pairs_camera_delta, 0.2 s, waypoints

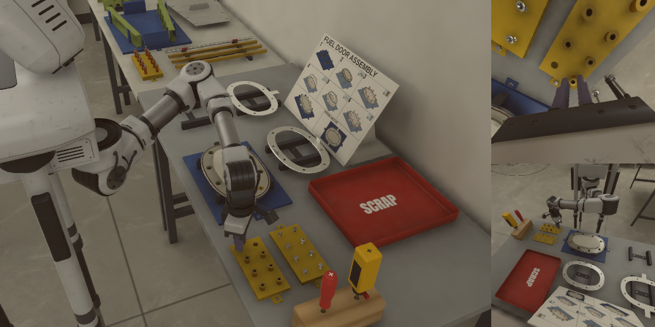R -13 204 1203, -1 78 62, -28 59 -75, 16. Base. Camera 1788, 1 -79 -62

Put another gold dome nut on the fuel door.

position x=+0 y=-18 z=-13 grip=-16 | base forward=+0 left=+0 turn_left=+0.0
